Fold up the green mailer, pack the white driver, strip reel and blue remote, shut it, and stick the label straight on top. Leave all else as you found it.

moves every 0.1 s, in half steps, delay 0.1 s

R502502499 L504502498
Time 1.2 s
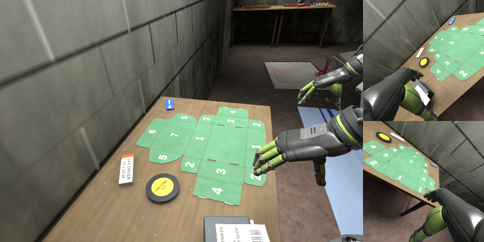C534 R621600415501600501411500545096t515488623i521606624m504606625r487607622l472604602e698580450 L552585326500600500589500455096t515512623i521394624m504394625r487393622l472396602e591577250

R504498498 L504498498
R504490498e490494499 L502490499e496492514
R504478498e490482499 L503478501e496480514
R502468499e490472499 L504466500e496470514
R502458499e487466498 L504458498e494466515
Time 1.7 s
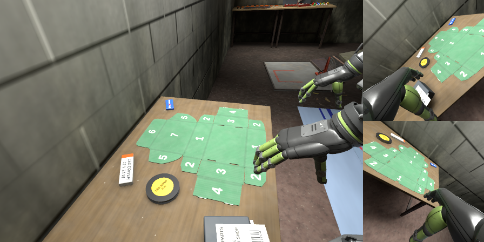C534 R621597415501600501411500545096t515488623i521606624m504606625r487607622l472604602e698578450 L552582326500600500589500455096t515512623i521394624m504394625r487393622l472396602e591575250

R504452498e486462496 L502452499e495460516
R503460496e487466498 L502460499e494464515
R502462499e489466497 L504462500e494464515
R502464499e490466499 L504464500e495466512
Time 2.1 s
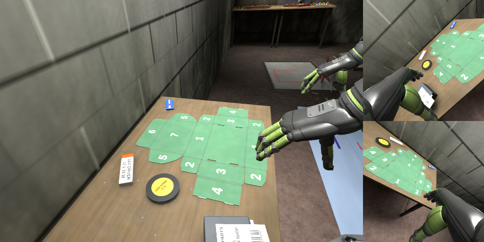C534 R621588415501600501411500545096t515488623i521606624m504606625r487607622l472604602e698569449 L552572326500600500589500455096t515512623i521394624m504394625r487393622l472396602e591566251

R504458498e490464499 L504460498e495462512
R504456498e490462499 L504458498e495460512
R504456498e490460499 L504456498e496458514
R504460498e489462497 L504460498e496462514
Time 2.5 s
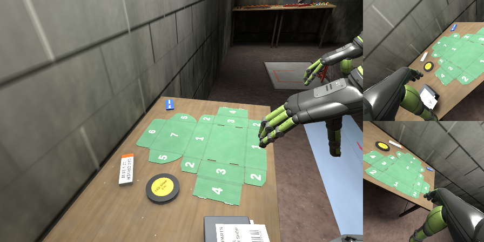C534 R621578415501600501411500545096t515488623i521606624m504606625r487607622l472604602e698559449 L552563326500600500589500455096t515512623i521394624m504394625r487393622l472396602e591556250

R501462497e487466498 L504462498e494466515
R501462497e487466498 L504462498e494464515
R504460498e490464499 L503460501e494460515
R504456498e490462499 L504456500e494458515
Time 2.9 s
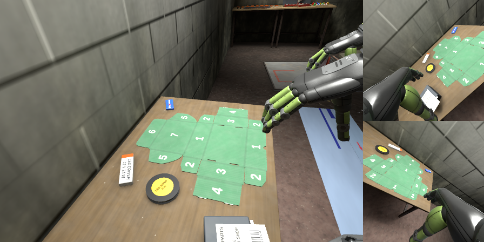C534 R621569415501600501411500545096t515488623i521606624m504606625r487607622l472604602e698550449 L552554325500600500589500455096t515512623i521394624m504394625r487393622l472396602e591547250

R504454498e489460497 L504456500e494460515
R504458498e489464497 L504460498e494462515
R504464498e487468498 L504462498e494466515
R504462498e487464498 L504460498e494462515
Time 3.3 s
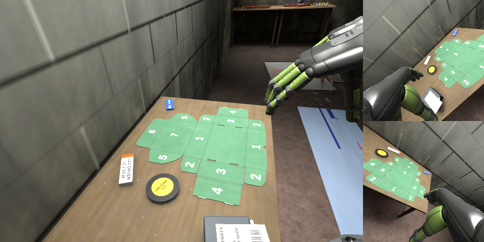C534 R621560415501600501411500545096t515488623i521606624m504606625r487607622l472604602e698541449 L552545326500600500589500455096t515512623i521394624m504394625r487393622l472396602e591538250

R504460498e489462497 L504460500e494460515
R504464498e490464499 L504464498e496464514
R504474498e490472499 L504474498e495472512
R504484498e487486498 L504486498e494484515
